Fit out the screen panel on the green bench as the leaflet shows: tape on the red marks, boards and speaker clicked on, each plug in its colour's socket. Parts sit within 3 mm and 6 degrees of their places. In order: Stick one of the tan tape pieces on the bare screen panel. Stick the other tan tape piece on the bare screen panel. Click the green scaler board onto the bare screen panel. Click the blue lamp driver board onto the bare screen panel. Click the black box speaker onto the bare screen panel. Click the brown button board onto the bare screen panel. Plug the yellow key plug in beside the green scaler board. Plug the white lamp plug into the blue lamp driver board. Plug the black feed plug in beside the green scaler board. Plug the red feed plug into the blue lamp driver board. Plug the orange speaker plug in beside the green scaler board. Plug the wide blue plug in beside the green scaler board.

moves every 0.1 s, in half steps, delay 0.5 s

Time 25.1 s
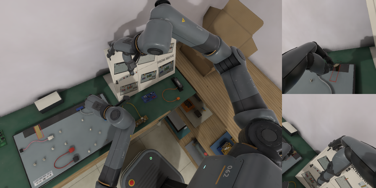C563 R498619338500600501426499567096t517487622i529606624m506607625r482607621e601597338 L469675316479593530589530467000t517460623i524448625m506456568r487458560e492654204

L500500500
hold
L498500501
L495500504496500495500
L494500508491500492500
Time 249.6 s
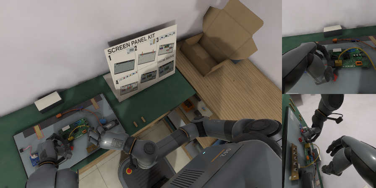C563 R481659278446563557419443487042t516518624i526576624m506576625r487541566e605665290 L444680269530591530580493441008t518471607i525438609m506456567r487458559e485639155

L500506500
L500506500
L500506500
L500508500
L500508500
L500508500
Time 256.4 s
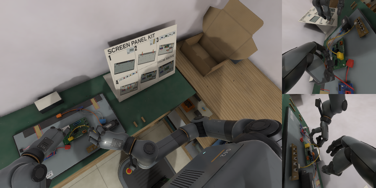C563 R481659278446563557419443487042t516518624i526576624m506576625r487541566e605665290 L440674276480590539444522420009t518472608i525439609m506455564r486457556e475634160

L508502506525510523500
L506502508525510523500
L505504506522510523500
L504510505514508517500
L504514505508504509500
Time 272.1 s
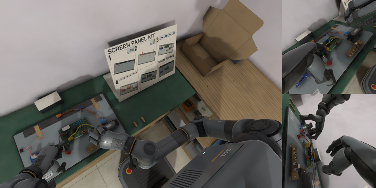C563 R481659278446563557419443487042t516518624i526576624m506576625r487541566e605665290 L450675255537593497515491402018t517478608i526430609m506456575r487460567e477629154

L495510507503504497500t501491497i499509496m500500497r500499498
L495508507502502496500t500500499i500501500m500501500r500499500
L498506504t499501501i500497501m500500501r500500501
hold
hold
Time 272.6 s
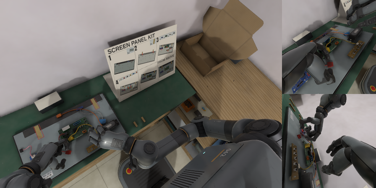C563 R481659278446563557419443487042t516518624i526576624m506576625r487541566e605665290 L448678258540592497511492401015t517476607i526433609m506456575r487460567e475631157

hold
L501508502501500502500
L500516503
L501518502
L500514500
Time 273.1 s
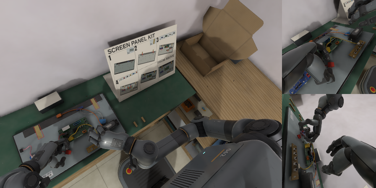C563 R481659278446563557419443487042t516518624i526576624m506576625r487541566e605665290 L448679258542591497509492401014t517475608i526433609m506456575r487459567e474632159

L499512498
L500510497500498500500
L500506497
L500506494
L498508494
hold
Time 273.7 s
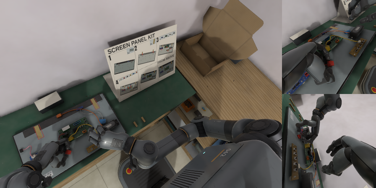C563 R481659278446563557419443487042t516518624i526576624m506576625r487541566e605665290 L448683259541591498509493401014t517475608i526433609m506456575r487459567e475633159

Li500499501
Lr500501500
L497506497
hold
Lt501497500i500503500
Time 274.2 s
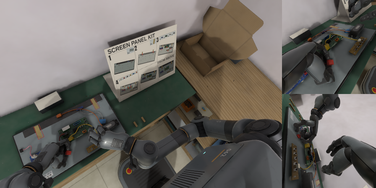C563 R481659278446562557419443487042t516518624i526576624m506576625r487541566e605665290 L448684258541591499510494401014t517475608i526433609m506456575r487459567e476634159

L498506494500500506500t500495500i499505500e501492492
L498506494501500510500
L499504496501498507500i499505500
Li500505500
L497504500500500500500i500505500
Lt499501500i500502499
Lt499498499i499504498m500500498r500499498
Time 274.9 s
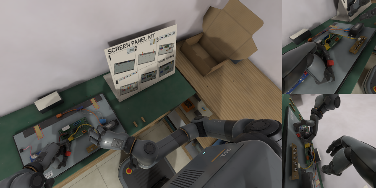C563 R481659278446562557419443487042t516518624i526576624m506576625r487541566e605666290 L448684258537593499510495401009t518472607i525437609m506456575r487460567e476632157

L499504498t500495498i500506497m500500497r500500497
L499498498
L499494498m500500497r500500497
L499488496t500496499m500500497r500500497
L500482494t500497500i500503499m500500497r500500497
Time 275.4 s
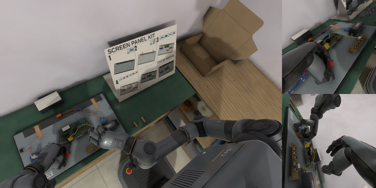C563 R481659278446562557419443487042t516518624i526576624m506576625r487541566e605666290 L447684257536593499510495401007t518471607i525440609m506456575r487460566e477632157

L500478497t500498500m500500497r500500497
L500480497r500499498
L499488498t500497499r500499500
hold
hold
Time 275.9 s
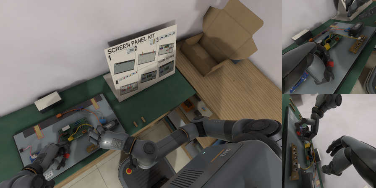C563 R481659278446563557419443487042t516518624i526576624m506576625r487541566e605666290 L447682257536593499510495401006t518471607i525441609m506456570r487460562e477631156

hold
L494490502
L485480504498500501500
L474478506
L464482510497500503500
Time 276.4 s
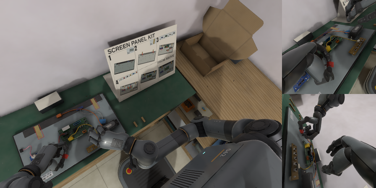C563 R481659278446563557419443487042t516518624i526576624m506576625r487541566e605666290 L447679256536593499510495401006t517471608i525441609m506456568r487459561e477631156

L456488513497500503500
L452496515497500503500
L454502513498500504500
L459504511498498504500t501497499i500504498
L467508507498498504500t501497499
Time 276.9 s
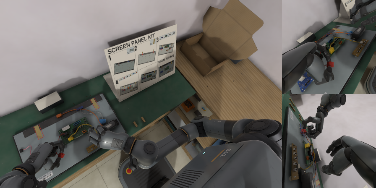C563 R481659278446562557419443487042t516518624i526576624m506576625r487541566e605666290 L442675258535594498510494401006t517471608i525441609m506456568r487459561e473629158

L472512508497500503500m500500499r500500499
L478514505t501498499i500502499
L483512504m500500501
L491508502r500500501
Lt500497499i500503499
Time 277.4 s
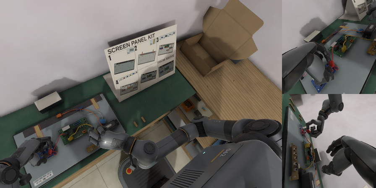C563 R481659278446563557419443487042t516518624i526576624m506576625r487541566e605666290 L430675261533594496511492401005t517470608i525442609m506456568r487459561e467629166

Lt500498500
Lt499498501i500501501m500500506r500501506
Lt500496501i500503501
Lt500495501i500504501m500500505
Lt500495500i500505500
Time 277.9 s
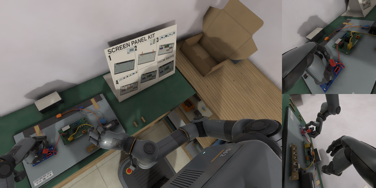C563 R481659278446563557419443487042t516518624i526576624m506576625r487541566e605666290 L426678262532595495511491401003t518469607i525444608m506456569r487459561e466630169

Lt500495500
Lt500496500
Lt500496500
Lt500499499i500502499
Lt500498498i500503498m500500498r500500498
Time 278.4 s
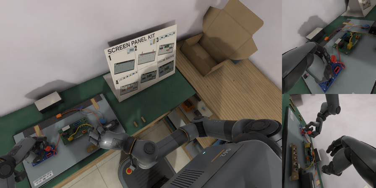C563 R481659278446563557419443487042t516518624i526576624m506576625r487541566e605666290 L426678262532595495511491401000t518463608i524448609m506456575r487460567e466630169

Lm500500497r500500497
hold
Lm500500497r500500497
Li500502499m500500497r500499498
Lr500499498
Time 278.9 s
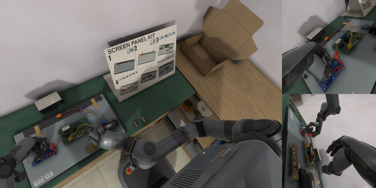C563 R481659278446563557419443487042t516518624i526576624m506576625r487541566e605666290 L426678262532595495511491401000t517461608i524449609m506456574r487460566e466630169

hold
hold
L504496502500492500500
L510492502497482500500t500503500i500496500m500500502r500500501
L514490504497474500500t500510502i501488501m500500504r500501504
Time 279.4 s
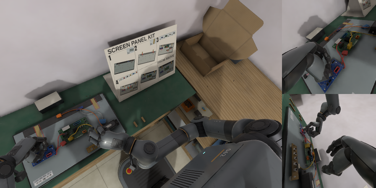C563 R481659278446563557419443487042t516518624i526576624m506576625r487541566e605666290 L426678262532595495511491401000t517461607i524450609m506456570r487459562e466630169

L517488504497468500500t500513501i501484500m500500505r500501505
L518488506497466500500t500511501m500500504
L518488506497466500500
L518492506497466500500t500502499
L518494506497466500500
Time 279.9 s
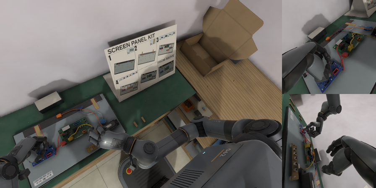C563 R481659278446563557419443487042t516518624i526576624m506576625r487541566e605666290 L428677262533594497523490403000t517464608i525446609m506456571r487459563e467629166

L520498504497466500500
L520500504497466500500
L521502506496466498500
L519504507496468498500
L518504506497468500500
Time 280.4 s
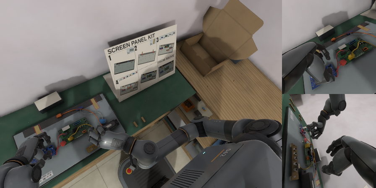C563 R481659278446563557419443487042t516518624i526576624m506576625r487541566e605666290 L433674264532594505553487416013t517474608i526433609m506456575r487460567e471628160

L518504506497466500500
L518502506497466500500
L516502507497470500500e504512507
L515502505497478500500
L510502502500484500500
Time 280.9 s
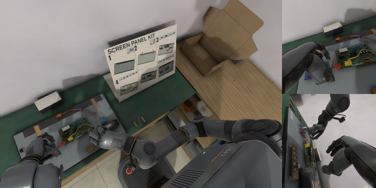C563 R481659278446563557419443487042t516518624i526576624m506576625r487541566e605666290 L438675266530595512576484437013t517474608i526433609m506456575r487460567e475632159

L504500502500492500500
hold
L500500500
hold
L500502500
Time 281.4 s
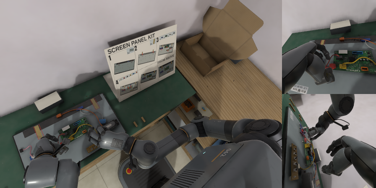C563 R481659278446563557419443487042t516518624i526576624m506576625r487541566e605665290 L441676267526595518590483459013t517474608i526433609m506456575r487460567e476636160

L502512499496500501500
L503522497491498502500
L502524499
L501520502
L503516500
L502512499
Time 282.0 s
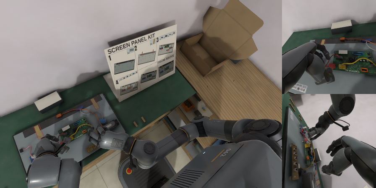C563 R481659278446563557419443487042t516518624i526576624m506576625r487541566e605665290 L442676267526595517590483460013t517474608i526433609m506456575r487460567e476636161

L499510498
L500508500
Li500499501
hold
hold
